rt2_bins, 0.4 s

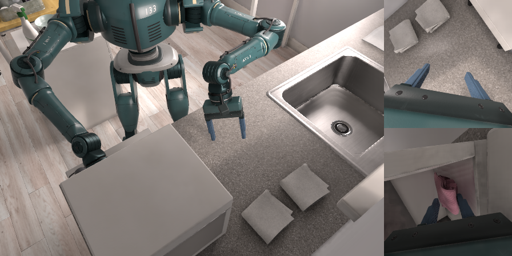R 742 -66 96, 78 41 -48, -43 -21 -88, 42. L 549 261 120, 40 15 -90, -25 -93 -27, 85. Base. Camera 1064 92 848, -61 7 -79, 13 99 -2

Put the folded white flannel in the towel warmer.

0 88 106 136 116 152 126 157 167 136 117 114 100 165 58 128 128 128
